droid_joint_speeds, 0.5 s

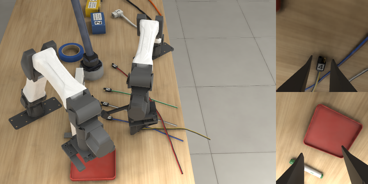R joints -1 29 71 84 88 0, 398 -296 114, -7 4 -100, 1 100 4, 75. L joints 47 48 60 73 95 106, 360 -69 16, 5 7 -100, -85 52 0, 38. Camera 1048 -621 1055, -55 46 -70, 63 78 2

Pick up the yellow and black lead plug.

[0.00, 0.00, 0.00, 0.00, 0.00, 0.00, 0.00, -0.01, 0.02, 0.00, -0.01, 0.00, -0.01, 0.91]
